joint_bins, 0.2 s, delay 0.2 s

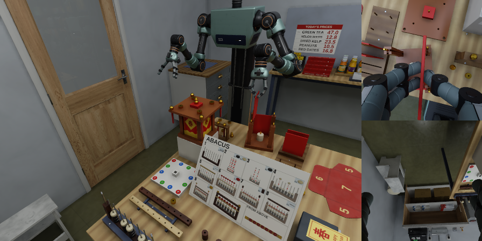R joints 16 0 126 0 -107 -90, 542 -238 378, 56 0 -83, 0 100 0, 126, tips 0 -75 146, 12 74 147, -12 74 147. L joints 1 34 130 26 -109 120, 442 346 315, 33 13 -94, 21 -98 -6, 0, tips 0 9 145, 12 -7 146, -12 -6 147. Torso joints 935. Base. Camera 1465 701 795, -63 -58 -52, -64 76 -8

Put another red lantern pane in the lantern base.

128 129 128 129 128 129 255 128 128 128 128 128 128 128 128 128 129 125 128 125 127 127 0 128 128 128 128 128 128 128 128 128 128 128 128 128
